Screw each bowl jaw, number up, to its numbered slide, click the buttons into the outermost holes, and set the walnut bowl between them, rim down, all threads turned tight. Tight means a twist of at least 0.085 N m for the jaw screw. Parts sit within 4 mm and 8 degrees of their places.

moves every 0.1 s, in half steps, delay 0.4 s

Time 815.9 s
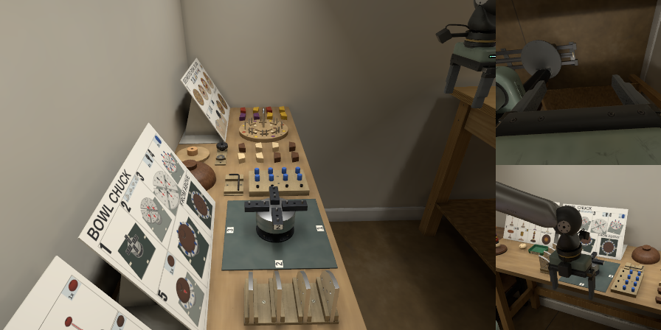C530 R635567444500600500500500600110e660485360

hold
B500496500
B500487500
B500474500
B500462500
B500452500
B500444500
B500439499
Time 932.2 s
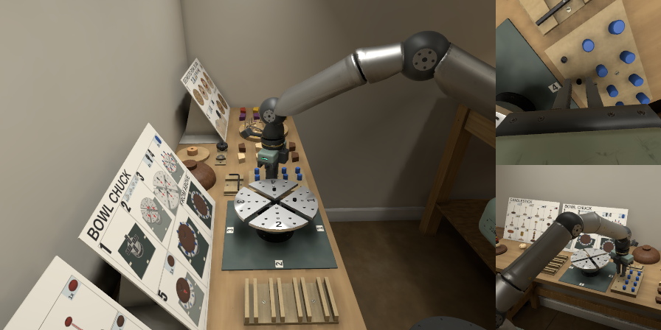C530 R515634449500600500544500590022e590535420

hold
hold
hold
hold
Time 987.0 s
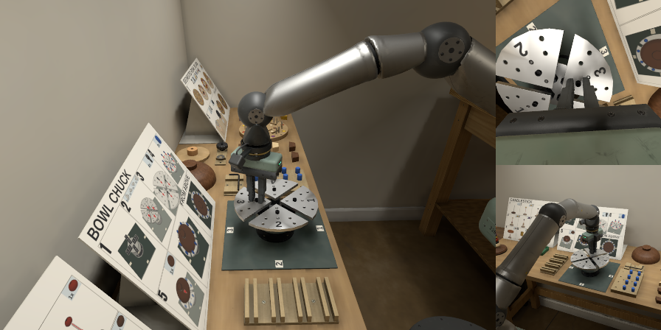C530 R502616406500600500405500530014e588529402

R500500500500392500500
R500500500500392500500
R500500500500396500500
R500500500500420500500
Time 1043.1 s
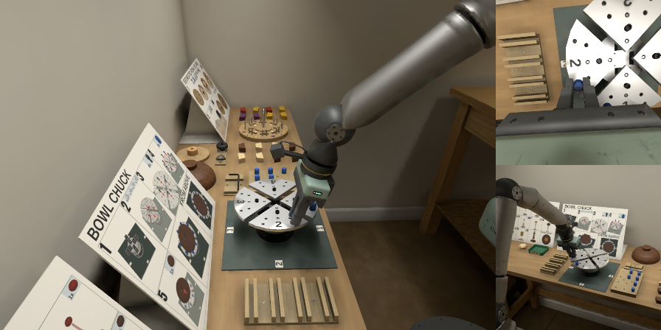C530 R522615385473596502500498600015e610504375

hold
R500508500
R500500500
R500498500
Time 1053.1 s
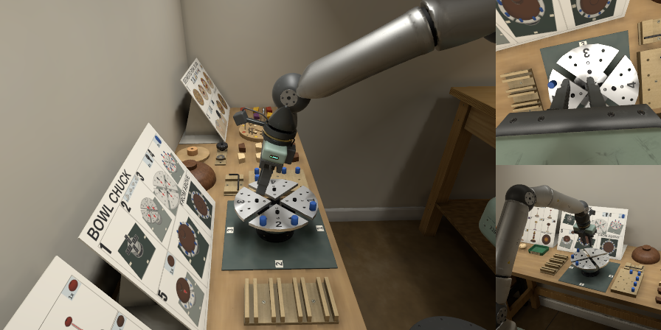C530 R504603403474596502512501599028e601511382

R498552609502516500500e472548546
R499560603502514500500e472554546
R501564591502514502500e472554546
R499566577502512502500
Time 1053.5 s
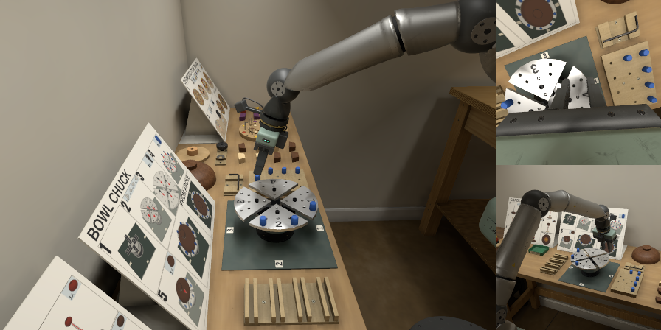C530 R504608429475597505524501597028e596517394

R500556551502510500500
R500538526
R500518510
R500508502
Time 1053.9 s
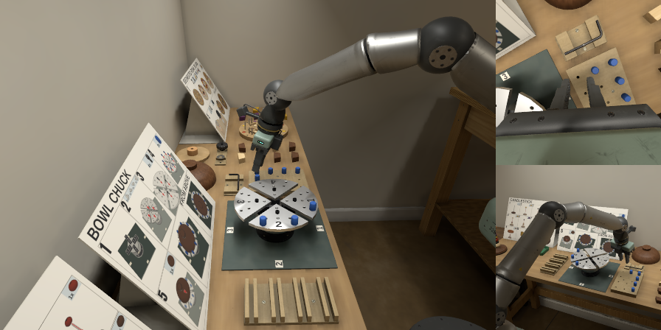C530 R503621452476597508535501594028e589529405

hold
hold
R500498500
hold
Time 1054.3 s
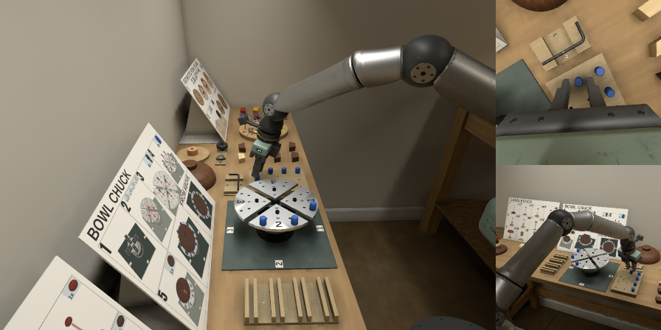C530 R503630460476597510539500592028e586535409

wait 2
R500514500
R500526500
R500524500
R500516500
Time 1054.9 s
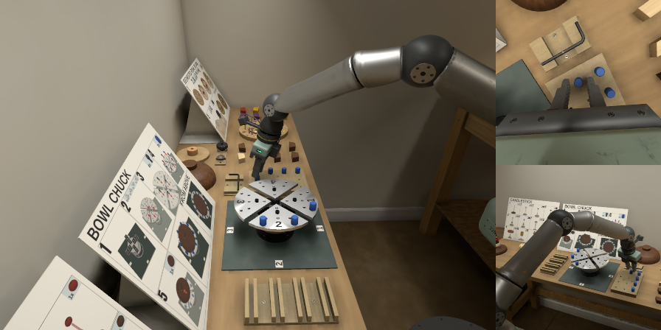C530 R503630460476597510539500592028e586535409

hold
hold
R500500500500500500472
hold
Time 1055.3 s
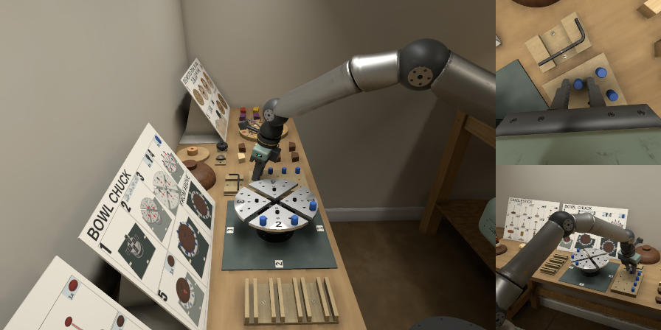C530 R503634460476597510539500592028e585537410

R500500500
hold
hold
hold
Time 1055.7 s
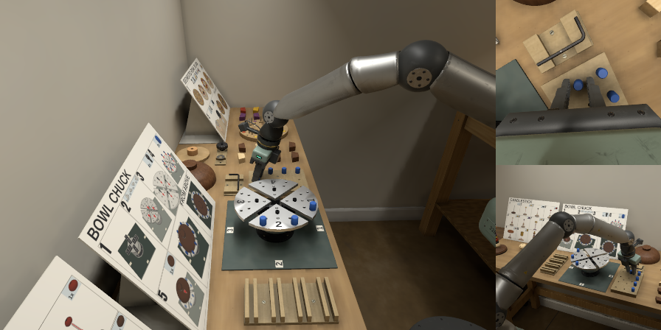C530 R503635460476597510539500592015e585538410

R500492500
R498478498
R494448487500496500500
R489422468500490500500
R484418440500486500500
R478430415498484500500
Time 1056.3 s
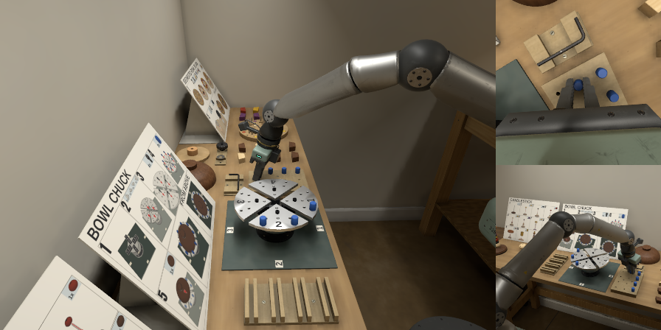C530 R503634460476597510539500592015e585538410

R475444396498484500500
R478458389500484500500
R479472385500484500500
R479480383498484500500
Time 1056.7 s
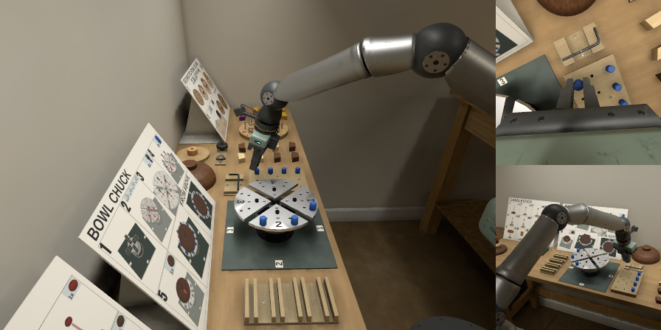C530 R500618450475597508531500595015e588530405

R482490381498484500500
R483498384500484500500
R487512398500486500500
R491522421500490500500
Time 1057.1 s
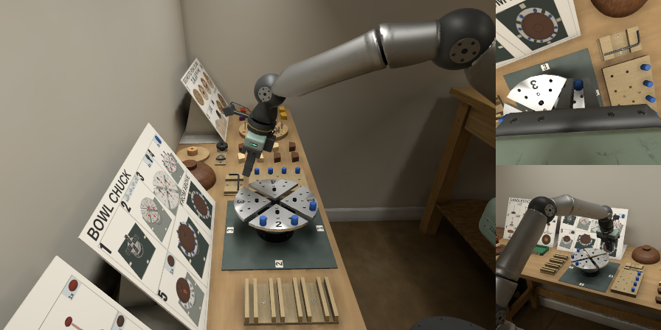C530 R495609425474597504519501598015e591523394

R496522455500494500500
R499516482
R500508498500498500500
hold
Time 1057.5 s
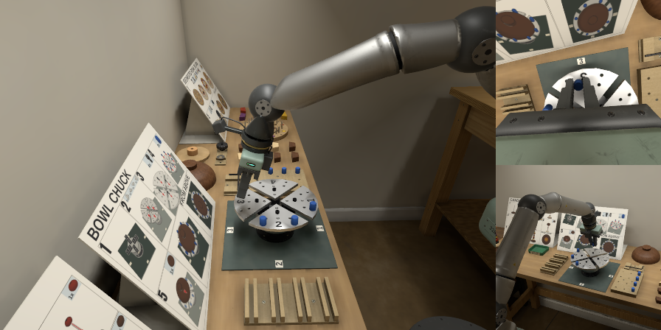C530 R492610401474597501508501600015e591522384

R500500500
hold
hold
R500504500
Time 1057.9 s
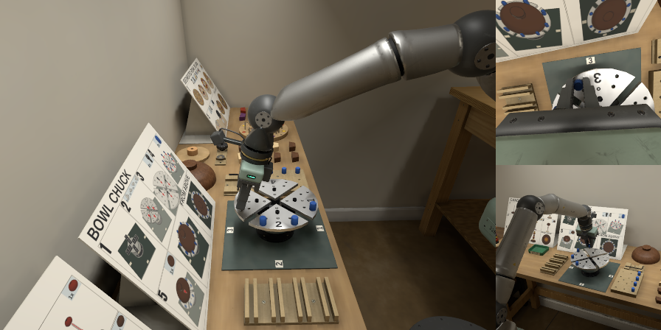C530 R492613397474597501506500600015e590523381

R500510500502500500500
R498512500
R500514500
R500516500
R500520500
R500520500
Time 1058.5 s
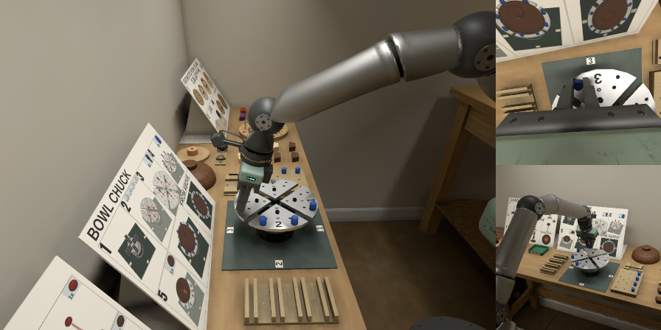C530 R492614397474597502506500600015e590524381

R500520500
hold
hold
R500508500e497506493
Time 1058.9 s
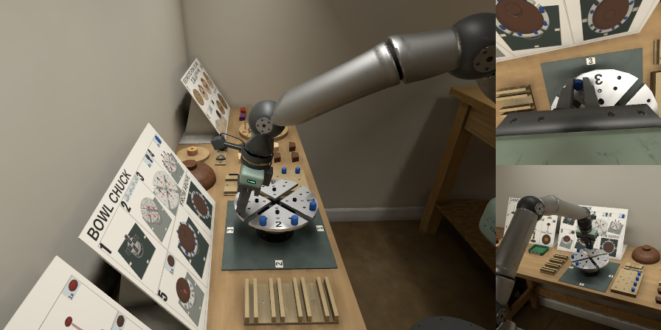C530 R492616397474596502506500600015e590524381

R500500500e499502494
R500498500e498500498
hold
hold
hold
